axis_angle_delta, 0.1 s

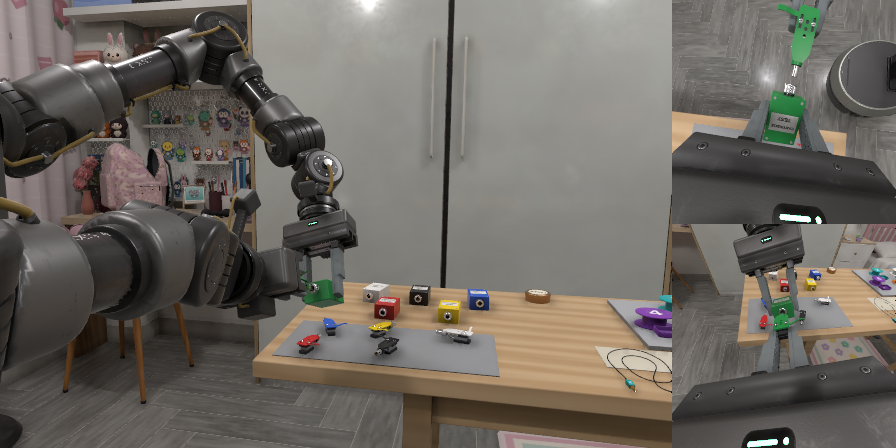R 455 289 154, 17 91 -37, 96 -6 28, 13. L 471 392 125, 20 -59 -78, -96 6 -29, 40. Camera 674 -374 348, -23 96 -15, 97 23 0

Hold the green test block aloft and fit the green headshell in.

right position: 0.1 0.3 -0.1; gripper: 0.0
left position: 0.0 0.0 0.0; gripper: 3.0
